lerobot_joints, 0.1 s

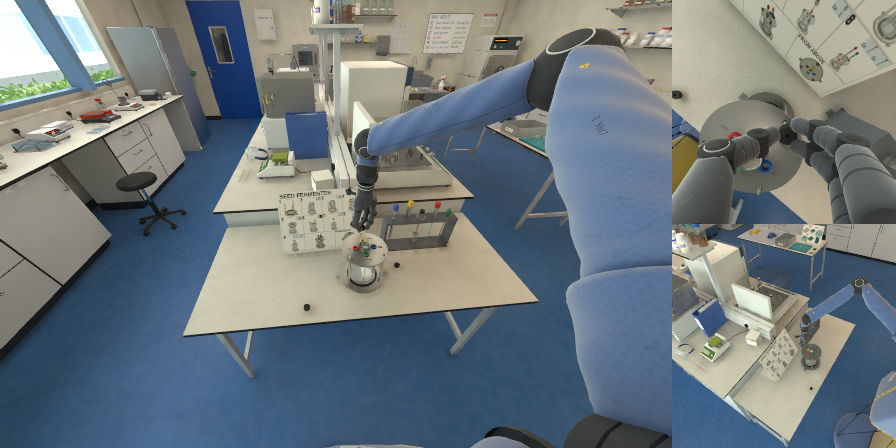R joints 112 28 -132 94 -58 17 -158, 831 -205 1026, -1 1 -100, 68 -73 -1, 12, tips 0 -16 176, 15 18 177, -15 18 177. Torso joints 813. Base. Camera 143 -17 1638, 76 -9 -65, -12 -99 0
{"j1.pos": 112.3, "j2.pos": 27.7, "j3.pos": -131.5, "j4.pos": 94.4, "j5.pos": -57.9, "j6.pos": 17.4, "j7.pos": -158.3, "grip.pos": 8, "thumb_x.pos": 0.0, "thumb_y.pos": -16.3, "thumb_z.pos": 175.6, "index_x.pos": 15.2, "index_y.pos": 17.5, "index_z.pos": 177.4, "middle_x.pos": -15.2, "middle_y.pos": 18.0, "middle_z.pos": 177.5, "t1.pos": 812.5, "forward.pos": 0.0, "left.pos": 0.0, "turn_left.pos": 0.0}

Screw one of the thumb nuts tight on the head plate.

{"j1.pos": 112.0, "j2.pos": 27.6, "j3.pos": -131.6, "j4.pos": 94.7, "j5.pos": -57.7, "j6.pos": 16.6, "j7.pos": -158.0, "grip.pos": 0, "thumb_x.pos": 0.0, "thumb_y.pos": -4.2, "thumb_z.pos": 170.6, "index_x.pos": 15.2, "index_y.pos": 6.5, "index_z.pos": 173.4, "middle_x.pos": -15.2, "middle_y.pos": 9.1, "middle_z.pos": 174.5, "t1.pos": 812.7, "forward.pos": 0.0, "left.pos": 0.0, "turn_left.pos": 0.0}
